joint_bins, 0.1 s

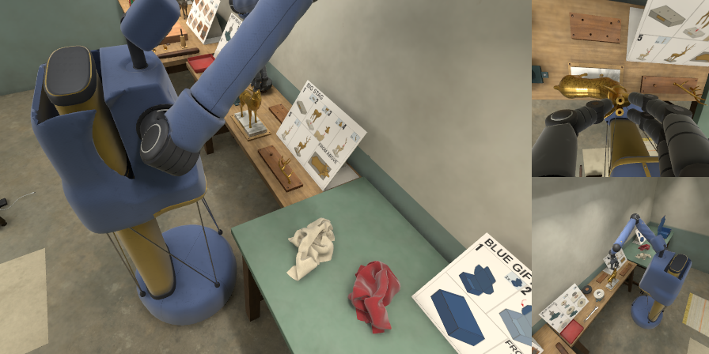R joints 132 -5 -103 110 -66 37 -70, 504 221 1049, 0 -12 -99, 8 -99 12, 24, tips 0 -24 176, 15 22 178, -15 22 178. Torso joints 580. Base. Camera 59 -950 1773, 27 63 -72, 93 -37 2

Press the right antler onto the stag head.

131 130 129 125 123 136 133 40 128 128 128 128 128 128 128 128 128 128 128 128 128
